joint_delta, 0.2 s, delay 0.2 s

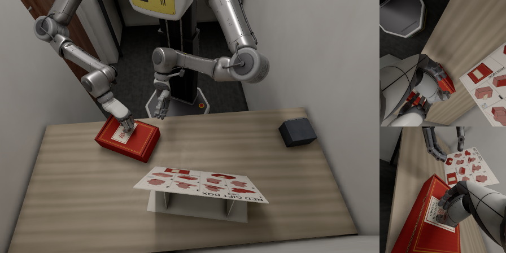R joints 50 33 -76 103 41 -43 3, 575 42 99, 23 0 -97, 16 99 4, 23, tips 15 31 134, 26 70 136, 6 70 135, -11 70 131. L joints 57 54 -104 138 11 -88 -59, 502 195 180, 94 13 -31, 30 7 95, 38, tips 14 -24 134, 25 -78 136, 7 -78 135, -11 -79 132. Torso joints 832. Base. Camera 871 497 899, -44 -19 -88, -39 92 -1

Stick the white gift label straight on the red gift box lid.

R558483482408591546444499t500500500i500498500m500500500r500500500 L501500501500501500500499t500500500i500500500m500500500r500500500 B500500500
